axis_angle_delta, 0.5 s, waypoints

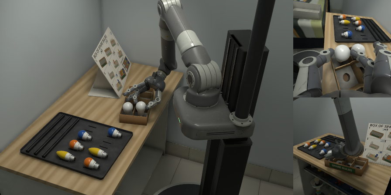R 270 -300 107, 58 66 -47, 78 -61 11, 47, tips 0 -36 175, 30 99 175, 0 35 178, -30 94 177. Base. Camera 455 1196 1160, -11 -82 -56, -99 12 3

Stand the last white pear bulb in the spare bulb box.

position: 0.0 0.0 -1.2; rotation: -0.85 0.50 -0.16 0.2; gripper: 3.2; thumb: 0.0 0.8 -0.2; index: 0.0 0.0 0.0; middle: 0.0 -1.2 -0.2; ring: 0.0 0.0 0.0
base: 0.0 0.0 0.0
